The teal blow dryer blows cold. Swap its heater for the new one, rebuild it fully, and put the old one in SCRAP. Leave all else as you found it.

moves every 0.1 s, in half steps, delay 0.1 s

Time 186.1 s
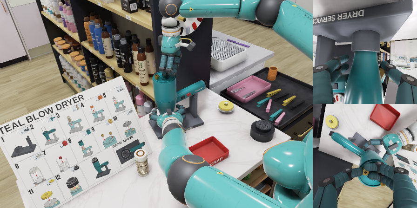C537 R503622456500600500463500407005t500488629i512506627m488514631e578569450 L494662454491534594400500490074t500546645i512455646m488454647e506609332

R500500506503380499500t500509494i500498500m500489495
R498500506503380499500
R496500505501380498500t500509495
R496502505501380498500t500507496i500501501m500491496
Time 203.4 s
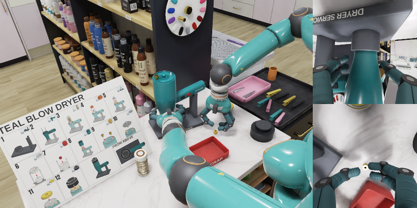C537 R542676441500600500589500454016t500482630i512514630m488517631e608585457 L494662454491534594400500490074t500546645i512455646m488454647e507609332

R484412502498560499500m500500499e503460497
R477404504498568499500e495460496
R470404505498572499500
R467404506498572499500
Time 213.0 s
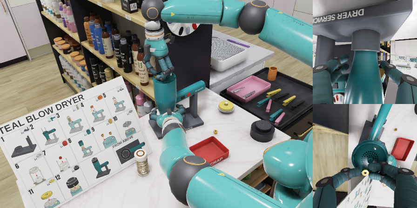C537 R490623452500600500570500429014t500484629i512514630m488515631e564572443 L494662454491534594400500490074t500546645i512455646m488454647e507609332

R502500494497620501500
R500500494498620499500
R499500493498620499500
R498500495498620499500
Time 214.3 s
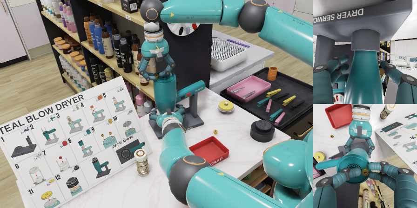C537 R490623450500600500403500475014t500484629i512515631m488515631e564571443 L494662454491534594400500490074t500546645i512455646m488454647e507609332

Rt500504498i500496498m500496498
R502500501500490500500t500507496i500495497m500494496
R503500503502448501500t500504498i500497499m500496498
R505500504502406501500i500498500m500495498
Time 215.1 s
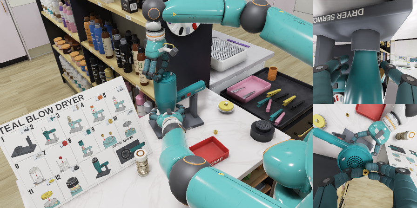C537 R491623451500600500451500413006t500488629i512509629m488513631e565572444 L494662454491534594400500490074t500546645i512455646m488454647e507609332

R500500506501380498500t500507496m500491496
R498500506502380501500i500498499m500491495
R498500506502380501500t500508496i500497499m500489495
R496500505503380499500
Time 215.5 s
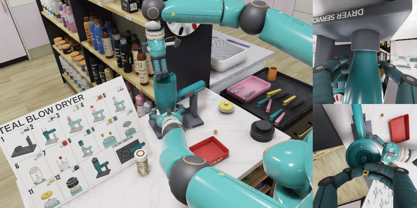C537 R490623452500600500537500407005t500488629i512506627m488514631e565573444 L494662454491534594400500490074t500546645i512455646m488454647e507609332

R495502502503378499500
R495502502502380501500
R495502502502380501500t500507496i500500501m500490495
R495502502503380499500t500506497i500501502m500490496
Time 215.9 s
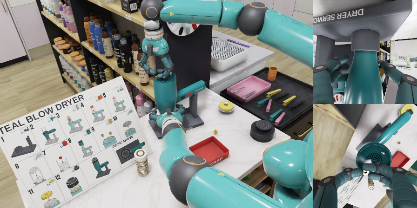C537 R489622453500600500596500471003t500488629i512504627m488514631e564573443 L494662454491534594400500490074t500546645i512455646m488454647e507609332

R494502500503380499500t500505497i500502501m500491496
R494502498502380501500t500504498i500502501m500492497
R497502497502380501500i500502501
R497502497503380499500t500503499i500502501m500493497
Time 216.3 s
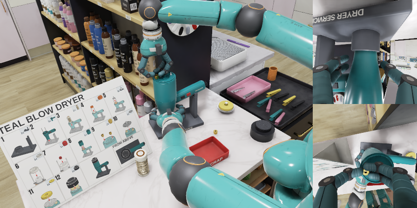C537 R488622452500600500583500556004t500488629i512506628m488514631e562574442 L494662454491534594400500490074t500546645i512455646m488454647e507609332

R498502495503380499500
R498502495500380500500
R500502496500380500500t500504498m500492496
R502502494502380501500
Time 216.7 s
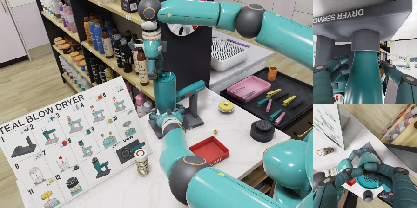C537 R488622451500600500508500600005t500488629i512507629m488513632e562574442 L494662454491534594400500490074t500546645i512455646m488454647e507609332

R504502495502378501500t500505498i500499500
R503502497503380499500m500491496
R503502497503380499500t500505497i500499499
R505502498502388501500
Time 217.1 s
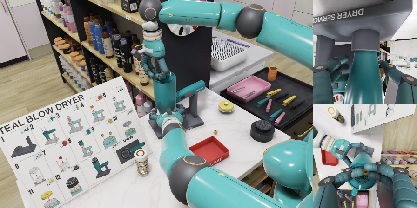C537 R488622450500600500428500569004t500488629i512507629m488514632e562575443 L494662454491534594400500490074t500546645i512455646m488454647e507609332

R504502502500430500500t500504498m500492496
R500502500500474500500
R498502499i500501501m500491496
hold
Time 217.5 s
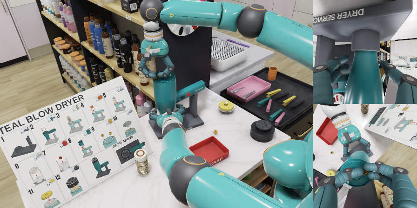C537 R489622450500600500402500522004t500488629i512506628m488513632e563575443 L494662454491534594400500490074t500546645i512455646m488454647e507609332

Rt500503499m500493497
Rt500501500i500500499m500498499
R499502502500510500500t500499500i500500499m500501500
R497502501500552500500t500498500i500502500m500503500
R495502502498596499500t500496500i500504500m500504500
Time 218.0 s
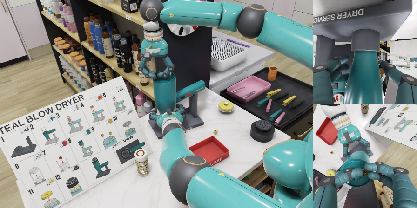C537 R489622450500600500403500524005t500488629i512507628m488514632e563575443 L494662454491534594400500490074t500546645i512455646m488454647e507609332

R494500504497616501500t500496500m500504500e495492496
R496498505499620502500m500501500
R498498506499620502500i500504501
R498502506498620499500i500504502m500498499
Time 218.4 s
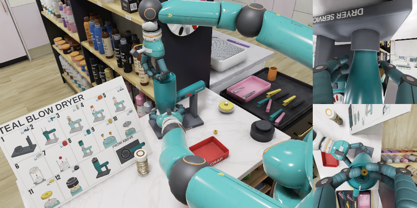C537 R488622451500600500449500586013t500484629i512510628m488517632e562574443 L494662454491534594400500490074t500546645i512455646m488454647e507609332

R498500506498620499500i500504502
R500500504497620501500
R502500505497620501500
R504500506497620501500
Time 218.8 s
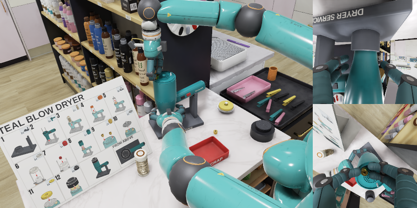C537 R488622452500600500524500597014t500483629i512514630m488516631e562574442 L494662454491534594400500490074t500546645i512455646m488454647e507609332

R505500504498620499500
R506502502498620499500
R506500502500620500500
R506500500500620500500
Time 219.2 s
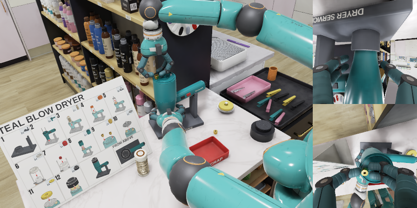C537 R489622453500600500595500532015t500483629i512515630m488516631e563574443 L494662454491534594400500490074t500546645i512455646m488454647e507609332

R504500500497620501500
R505502498497620501500
R505500498498620499500e507490503
R504500495498620499500
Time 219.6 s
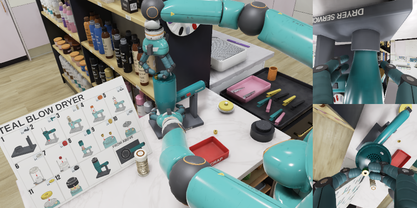C537 R490622453500600500584500446015t500483629i512515630m488516631e564573444 L494662454491534594400500490074t500546645i512455646m488454647e507609332

R502500494497620501500
R502500494497620501500
R502500494498620499500
R500500494498620499500
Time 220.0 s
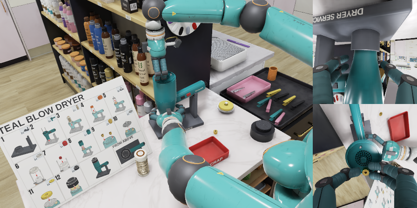C537 R491622452500600500511500401015t500483629i512515630m488516631e565572444 L494662454491534594400500490074t500546645i512455646m488454647e506609332

R496500494497620501500
R496500494497620501500
R495500496498620499500
R495500496498612499500
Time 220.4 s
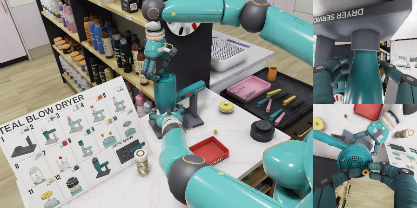C537 R490622451500600500429500429015t500483629i512515630m488516631e565571444 L494662454491534594400500490074t500546645i512455646m488454647e506609332

R497500497500570500500
R500500500500526500500
hold
hold
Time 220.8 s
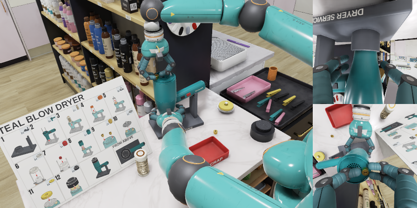C537 R490622450500600500403500475015t500483629i512515630m488516631e564571443 L494662454491534594400500490074t500546645i512455646m488454647e507609332

Rt500505500i500496500m500495499
R500500500500498500500
Rt500501500i500500501m500499499
R500500500500490500500t500502499i500499499m500498499
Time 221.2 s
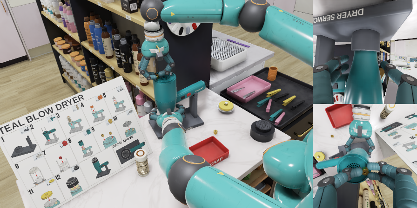C537 R490622450500600500403500475008t500487629i512512630m488513631e564571443 L494662454491534594400500490074t500546645i512455646m488454647e507609332

R502500501500450500500t500505496i500496497m500495497
R503500503502406501500t500509495i500493496m500492496
R505500504502384501500t500508495
R505500504502380501500t500508495i500496499m500491496
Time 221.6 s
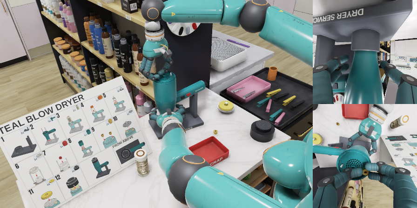C537 R490622450500600500418500442006t500487629i512509628m488513630e565571444 L494662454491534594400500490074t500546645i512455646m488454647e507609332

R502500505503380499500m500490496
R501502507503380499500t500509495
R500502506503380499500i500499500m500489495
R500502506503380499500
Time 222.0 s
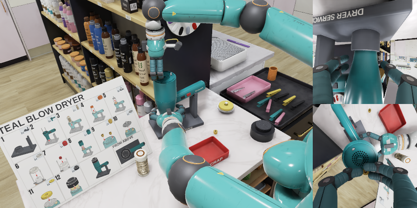C537 R491622452500600500505500400004t500488629i512505627m488514631e565572444 L494662454491534594400500490074t500546645i512455646m488454647e507609332

R498502506503380499500
R496502505503380499500t500508496m500490496
R494502504503380499500t500507496i500500501
R494502504503380499500i500501501m500491496
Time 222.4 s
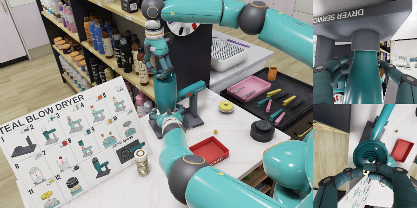C537 R490622453500600500581500441004t500488629i512504627m488514631e564573444 L494662454491534594400500490074t500546645i512455646m488454647e507609332

R495504502502380501500t500506496
R496504500502380501500t500505497i500502501m500492497
R496504500503380499500t500504497
R494504498503380499500i500502501
